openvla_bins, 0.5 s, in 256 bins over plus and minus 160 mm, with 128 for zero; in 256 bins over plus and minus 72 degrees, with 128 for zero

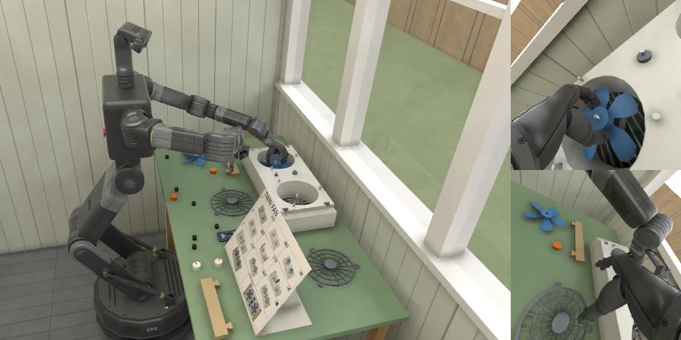R -88 -29 1961, -6 84 54, 23 -52 82, 96, tips 15 -12 123, 23 106 124, 6 106 125, -10 40 66, -22 39 60. L 99 -39 2150, -6 83 55, -95 12 -30, 58, tips 15 -10 125, 25 -83 126, 6 -82 125, -10 -41 61, -21 -40 55. Base. Camera 2006, 6 -84 -54

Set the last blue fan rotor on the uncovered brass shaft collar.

107 118 156 129 124 126 184 127 140 129 129 112 129 128 112 128 128 128 128 128 128 128 128 102 113 128 129 129 155 128 128 128 128 128 128 128 127 128 128 128 130 127 128 129 128 128 128
